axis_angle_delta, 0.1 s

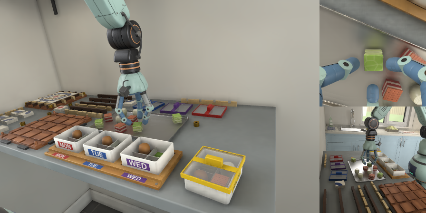R 426 105 901, -1 0 -100, -12 99 0, 42, tips 0 -29 147, 25 15 146, -25 14 147. Base. Camera 63 -368 1146, 66 67 -34, 68 -73 -11

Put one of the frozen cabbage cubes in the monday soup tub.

position: 0.0 0.0 -0.9; rotation: 0.47 -0.87 -0.11 0.1; gripper: 4.1; thumb: 0.0 0.0 0.0; index: 0.0 0.0 0.0; middle: 0.0 -0.1 0.0
base: 0.0 0.0 0.0
